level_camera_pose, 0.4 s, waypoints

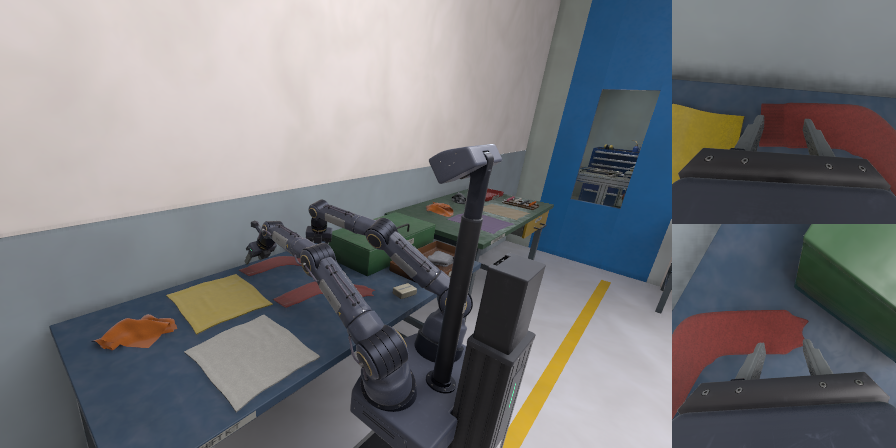R -39 649 1460, 2 96 27, 100 0 -8, 54. L -311 662 1370, -44 78 44, 71 0 71, 56. Base. Camera 1523, 2 33 94, 100 -6 0
R490662615502596527600500492054 L422666592456578544571500571056 B500500500

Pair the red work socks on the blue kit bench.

R489666618502596529600501491054 L422667595456578544571500571056
